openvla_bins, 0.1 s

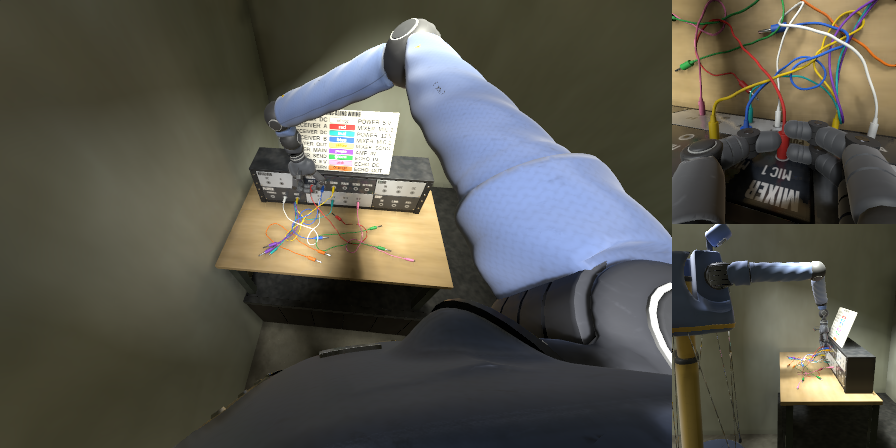R -111 -153 1014, 20 59 78, -98 6 21, 4, tips 0 -15 158, 15 9 159, -15 14 160. Head -19 53. Camera 858, 1 -60 -80

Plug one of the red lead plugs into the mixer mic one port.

127 126 129 128 128 128 0 128 128 128 128 128 128 128 128 128 128 128
